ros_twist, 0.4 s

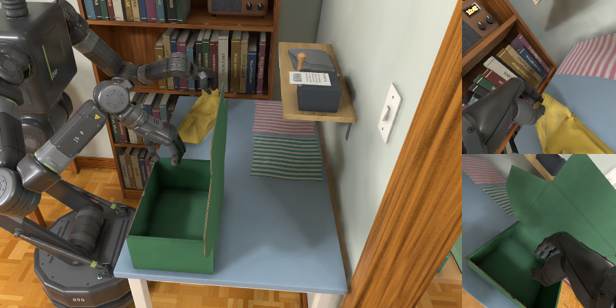R 440 -310 1002, 0 0 -100, 99 11 0, 30, tips 15 24 124, 21 69 125, 4 70 125, -12 70 122, -28 72 109. L 532 268 881, 16 18 -97, -63 -74 -24, 0, tips 17 -43 122, 21 -58 125, 4 -56 125, -13 -52 122, -28 -54 109. Base. Camera 605 -1078 1623, 1 78 -62, 100 0 1

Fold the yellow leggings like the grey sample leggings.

right_twist: {linear: {x: 0.000, y: 0.000, z: 0.000}, angular: {x: 0.00, y: 0.00, z: 0.00}}
right_gripper: {position: 0.030}
right_thumb: {thumb_x: 0.000, thumb_y: 0.000, thumb_z: 0.000}
right_index: {index_x: 0.000, index_y: 0.000, index_z: 0.000}
right_middle: {middle_x: 0.000, middle_y: 0.000, middle_z: 0.000}
right_ring: {ring_x: 0.000, ring_y: 0.000, ring_z: 0.000}
right_little: {little_x: 0.000, little_y: 0.000, little_z: 0.000}
left_twist: {linear: {x: -0.017, y: -0.092, z: 0.002}, angular: {x: 0.19, y: -0.03, z: -0.05}}
left_gripper: {position: 0.000}
left_thumb: {thumb_x: 0.000, thumb_y: 0.000, thumb_z: 0.000}
left_index: {index_x: 0.000, index_y: 0.000, index_z: 0.000}
left_middle: {middle_x: 0.000, middle_y: 0.000, middle_z: 0.000}
left_ring: {ring_x: 0.000, ring_y: 0.000, ring_z: 0.000}
left_little: {little_x: 0.000, little_y: 0.000, little_z: 0.000}
cmd_vel: {linear: {x: 0.000, y: 0.000}, angular: {z: 0.000}}
